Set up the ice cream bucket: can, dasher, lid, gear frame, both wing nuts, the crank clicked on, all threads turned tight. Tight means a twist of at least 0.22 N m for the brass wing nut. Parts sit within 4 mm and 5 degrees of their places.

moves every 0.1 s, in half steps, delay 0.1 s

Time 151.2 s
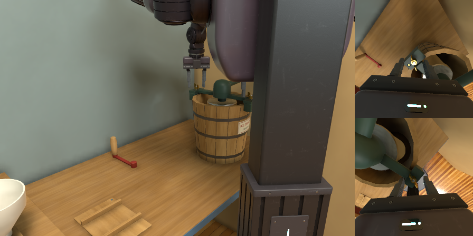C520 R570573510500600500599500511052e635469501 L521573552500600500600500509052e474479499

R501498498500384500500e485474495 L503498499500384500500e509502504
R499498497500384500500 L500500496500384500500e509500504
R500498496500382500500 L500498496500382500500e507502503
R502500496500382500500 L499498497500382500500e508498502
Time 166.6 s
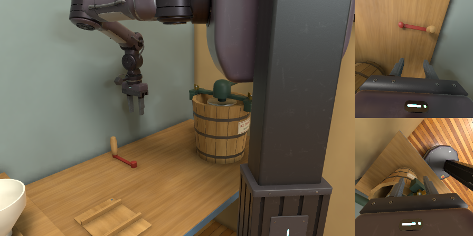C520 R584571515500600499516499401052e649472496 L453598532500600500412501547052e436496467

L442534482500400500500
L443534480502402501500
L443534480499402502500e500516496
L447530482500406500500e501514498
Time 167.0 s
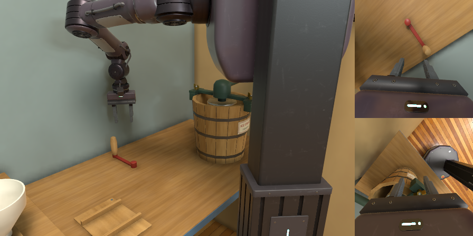C520 R584571515500600499516499401052e649472496 L440606528500600500404500473052e434501463

L456524486502424501500
L467516487502444501500
L482506492500468500500
hold
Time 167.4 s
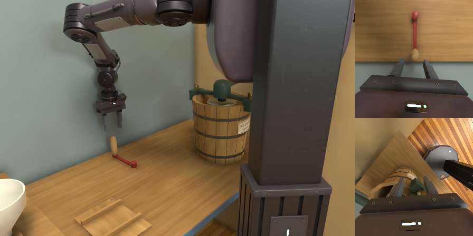C520 R584571515500600499516499401052e649472496 L430611525500600500431500428052e434503461

hold
hold
hold
hold
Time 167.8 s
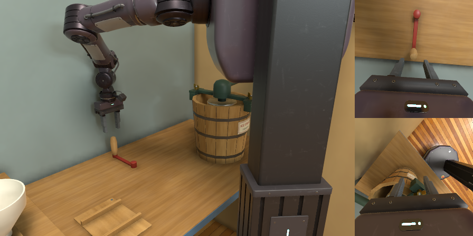C520 R584571515500600499516499401052e649472496 L430611526500600500432500427052e434503462

L504498497
hold
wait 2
L503518499
L503540499
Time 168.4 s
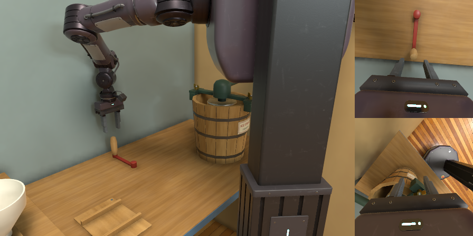C520 R584571515500600499516499401052e649472496 L430612526500600500432500427052e434504462

L502562496
L503572499
L503570499
L501560498
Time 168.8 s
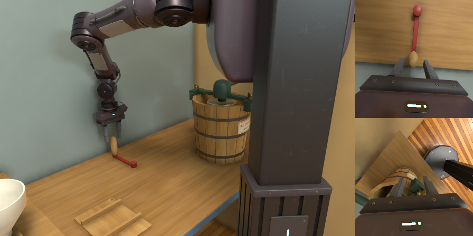C520 R584571515500600499516499401052e649472496 L431626526501600500431500427052e439512467

L502540496
L504522497501500503500
L501508498
L502500496
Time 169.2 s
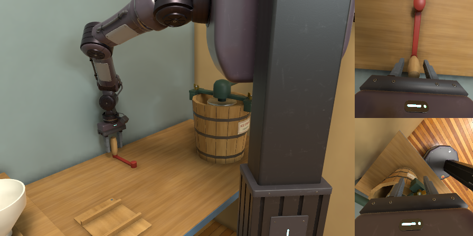C520 R584571515500600499516499401052e649472496 L431634526500600500432500427052e442516469

hold
L503498499500500500463
hold
hold
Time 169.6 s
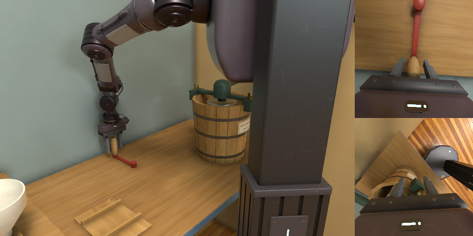C520 R584571515500600499516499401052e649472496 L431635526500600500432500427051e443516469

L502496496
hold
hold
hold
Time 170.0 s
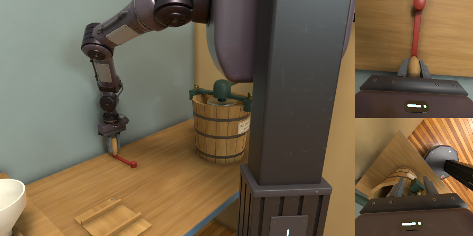C520 R584571515500600499516499401052e649472496 L431635526500600500432500427028e442516469

hold
R486478498504508506496 L501474498e495484502
R462454500506516511500 L501458498e486472496
R432444499508524517500 L502466496
R405446500510530522500 L503486495
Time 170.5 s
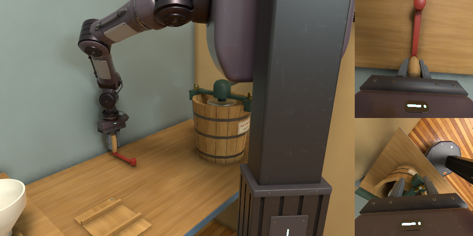C520 R578564516494600502507503400052e648470495 L430630526499600500432500427028e440512468

R386456504508532526500e459498521
R375468503507532528500e445504527
R370476503506532529500e438512528
R371480502503532530500e434518527
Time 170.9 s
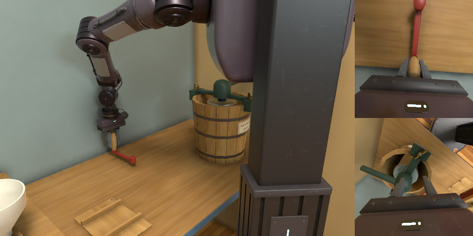C520 R551556517477597512482508402048e637470501 L430629526500600500432500427028e440512468

R374482501502532529500e431520525
R381484500502530529500
R402484501502524525500
R428486502500518518500
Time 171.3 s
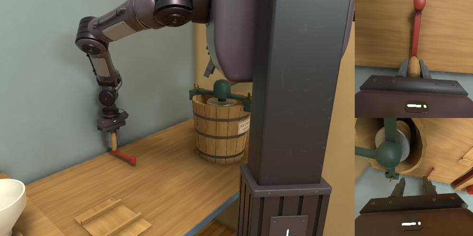C520 R523552517460590520458502409048e622475505 L430629525500600500432500427028e440512468

R464492501501510512500
hold
hold
hold
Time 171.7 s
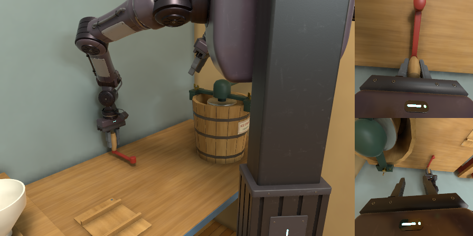C520 R516551518456587523453499412048e620476506 L430629526500600500432500427028e440512468

hold
hold
R504500497
hold
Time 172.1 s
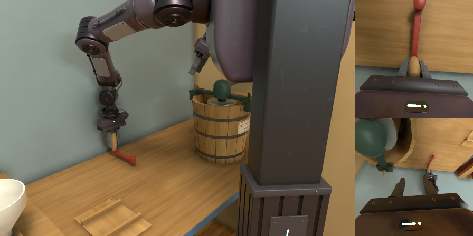C520 R516551518456587523453500412048e620476506 L430629526500600500432500427028e440512468

hold
hold
hold
B499497505
B497490518
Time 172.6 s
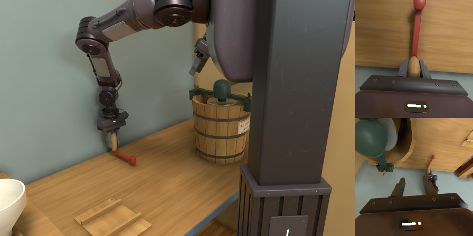C520 R516551518456587523453500412048e620476506 L430629525500600500432500427028e440512467

B494480536
B491472550
B489467558
B490468557
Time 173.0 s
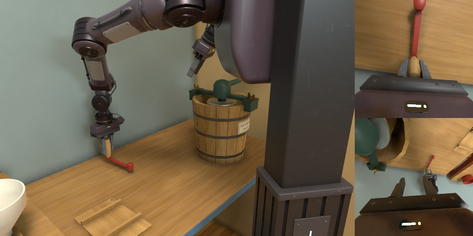C520 R514551508453587517466500406048e618476511 L427629503500600500443500418028e444512447

B492472549
B494481534
B497491516
hold
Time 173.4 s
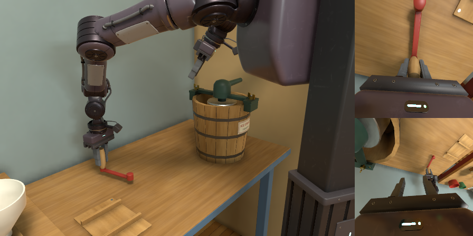C520 R513551500451587511477499403048e616476515 L428629486499600500452500412028e451512432

hold
hold
hold
hold
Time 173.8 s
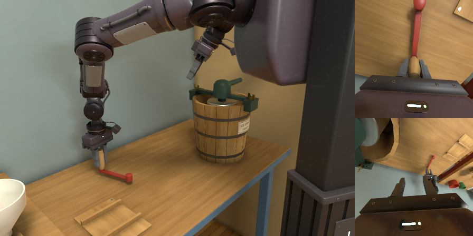C520 R512551500452587511476500403048e616476515 L427630486500600500452500412028e451512433

hold
L503496499
hold
hold
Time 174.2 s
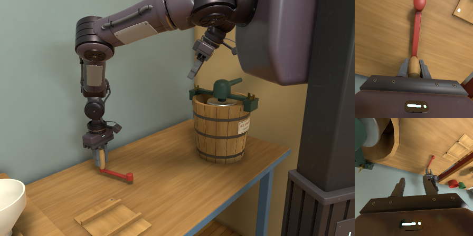C520 R513551500451587511476500403048e616476515 L427629486499600500452500412028e451512433

R501496498 L524480505498498490500
R501492498502498501500 L550462512494494480500
L570446520490492469500
L587436525490490460500
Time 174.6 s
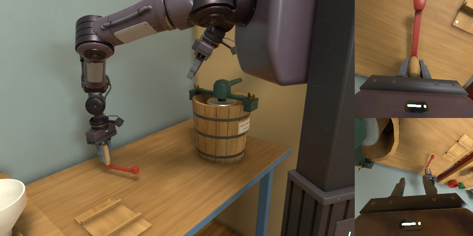C520 R512550500451587512477500403048e616476515 L436623489514599496455503411028e451511435

L596430527487488456500
L597428528485488456500
L598426526485490456500e529484566
L598426526483490457500e537474572
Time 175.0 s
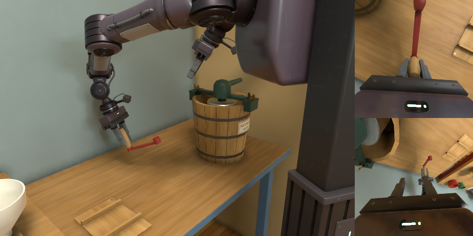C520 R512550500451587511477500403048e616476515 L454610495542590490464507407028e454510442

R504498497 L596424527483490457500e545478578
L597422528483490457500e552482577
L596422527482492458500e552474568
L590426524483492461500e540472552
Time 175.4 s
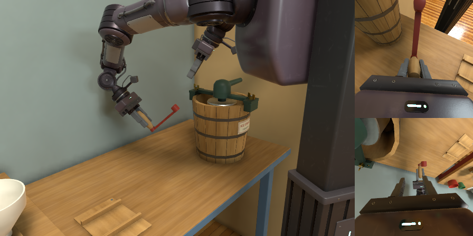C520 R512550500451587512477500403048e616476515 L475594502570570484473504404028e461504456

L574436517485494466500e525476532
L556454508488496474500e516486518
L532474502493498486500e512496512
hold
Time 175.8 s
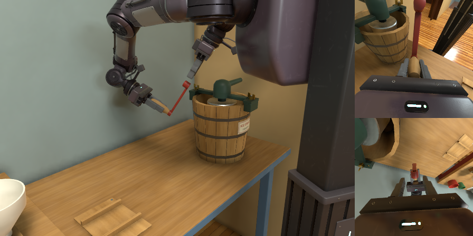C520 R512550500451586512477500403048e615476515 L488582506584551480477499403028e467499463

L505496498501500498500
hold
hold
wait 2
L506498496
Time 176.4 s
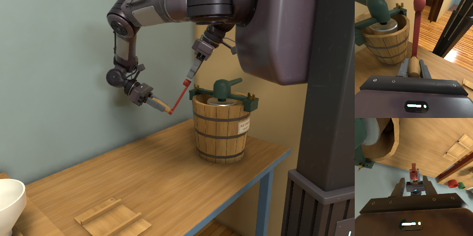C520 R512550500451586512477500403048e615476515 L489582506584550480477500403028e467499463

L507498494
hold
hold
hold
R498508499
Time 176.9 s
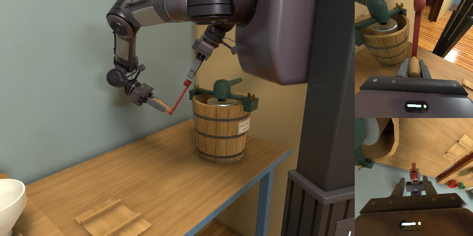C520 R512550500451587512477500403048e615476515 L489582506584550480477500403028e466499463

R494518499
R489526499499500502500 L504496497
R486528502
R488528503
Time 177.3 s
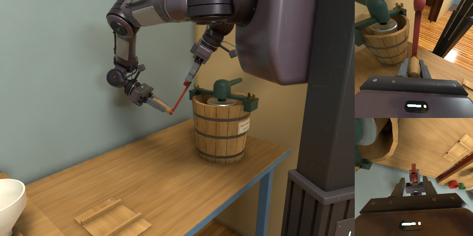C520 R510555501451586511477500403048e613479515 L489582506584550480477500403028e466499463

R490526502
R491520500
R494512499
R498506499
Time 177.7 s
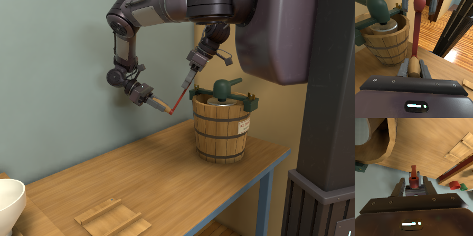C520 R507560501451586511477500403048e610482515 L489582506584550480477500403028e466499463

hold
hold
R503498499501500503464
hold
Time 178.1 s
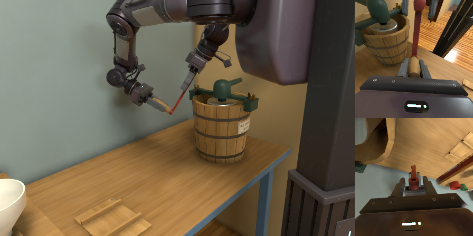C520 R507561501451586511477500403048e610483515 L489582506584550480477500403028e466499463

R504498497500500500500
hold
hold
hold
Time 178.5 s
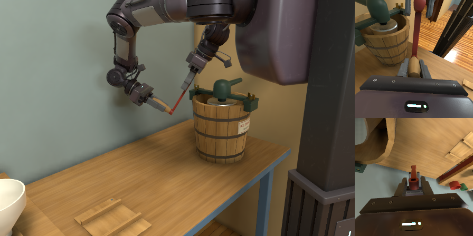C520 R507561501450586511477500403025e610483515 L489582506584550480477500403028e466499463

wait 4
L504498495500500500525
hold
hold
hold
